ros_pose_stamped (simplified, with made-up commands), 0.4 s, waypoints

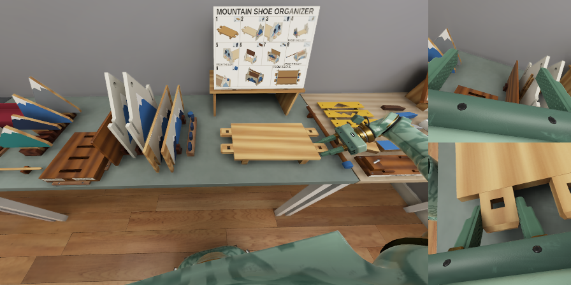R 423 -522 46, 14 75 -64, 98 -19 0, 44. L 465 441 377, 99 -7 -11, -7 -100 5, 110. Base. Camera 164 -15 530, 61 -12 -78, -19 -98 0
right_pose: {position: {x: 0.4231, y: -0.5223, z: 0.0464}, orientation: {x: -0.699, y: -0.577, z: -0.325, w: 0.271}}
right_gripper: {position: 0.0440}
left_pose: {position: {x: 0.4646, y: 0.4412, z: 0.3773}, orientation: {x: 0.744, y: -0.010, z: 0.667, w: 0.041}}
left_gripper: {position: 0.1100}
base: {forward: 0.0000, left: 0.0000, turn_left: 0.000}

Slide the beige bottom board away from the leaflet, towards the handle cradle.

right_pose: {position: {x: 0.4203, y: -0.5276, z: 0.0460}, orientation: {x: -0.693, y: -0.584, z: -0.321, w: 0.275}}
right_gripper: {position: 0.0334}
left_pose: {position: {x: 0.4642, y: 0.4409, z: 0.3775}, orientation: {x: 0.743, y: -0.010, z: 0.668, w: 0.041}}
